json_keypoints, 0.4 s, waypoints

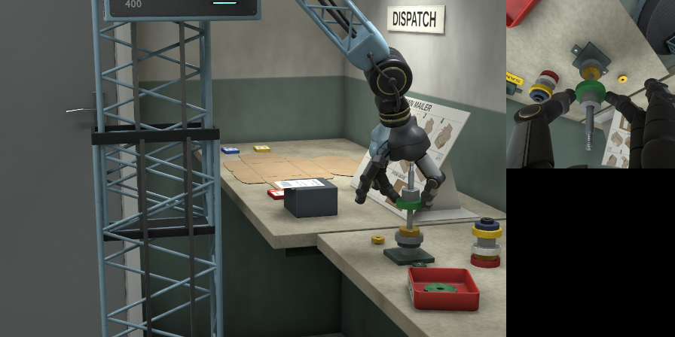R 493 470 136, -23 29 -93, -78 -62 0, 49, tips 0 -38 175, 30 101 174, 0 35 178, -30 95 176. Base. Camera 1917 -149 511, -96 20 -20, 20 98 -1
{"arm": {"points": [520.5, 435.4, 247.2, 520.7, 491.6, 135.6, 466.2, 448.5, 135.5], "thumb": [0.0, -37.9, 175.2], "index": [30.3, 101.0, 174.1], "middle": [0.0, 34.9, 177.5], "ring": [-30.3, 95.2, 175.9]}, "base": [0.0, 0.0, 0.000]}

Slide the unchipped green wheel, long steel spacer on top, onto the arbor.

{"arm": {"points": [529.2, 424.0, 221.9, 514.7, 487.0, 117.2, 471.7, 452.9, 117.0], "thumb": [0.0, -16.9, 169.6], "index": [30.3, 100.7, 174.3], "middle": [0.0, 3.6, 167.2], "ring": [-30.3, 94.9, 176.0]}, "base": [0.2, 0.0, 0.000]}
